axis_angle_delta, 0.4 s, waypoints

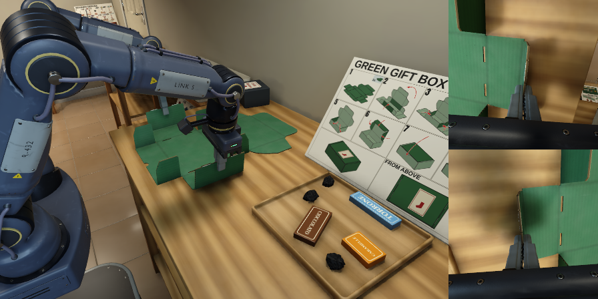R 521 -211 65, 0 20 -98, 0 98 20, 2. L 521 207 65, 0 -19 -98, 0 98 -19, 2. Base. Camera 251 -764 478, 39 76 -52, 87 -49 -6

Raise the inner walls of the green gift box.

right position: 0.0 3.3 4.8; rotation: -1.00 -0.03 -0.02 7.4; gripper: 0.1
left position: 0.2 -3.3 4.8; rotation: 1.00 -0.02 -0.01 6.6; gripper: 0.1
base: 0.0 0.0 0.0
